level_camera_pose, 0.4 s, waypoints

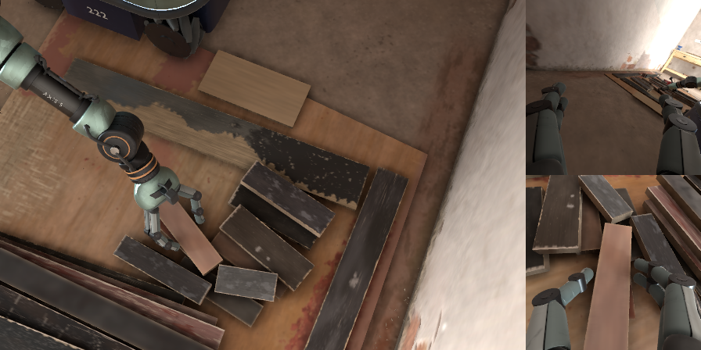R -120 1040 252, 42 73 -53, -68 -13 -72, 57, tips 0 -38 146, 12 37 147, -12 37 147. L 237 908 1007, 22 7 -97, -92 -32 -23, 126, tips 0 75 145, 12 -74 147, -12 -74 147. Camera 1085, 3 94 33, 100 -3 0
R470760313542573447432487428057t500500500i500500500m500500500 L559727502522507403408468477126t500500500i500500500m500500500

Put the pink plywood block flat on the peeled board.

R470760313542573447432487428034t500516497i500487498m500487498
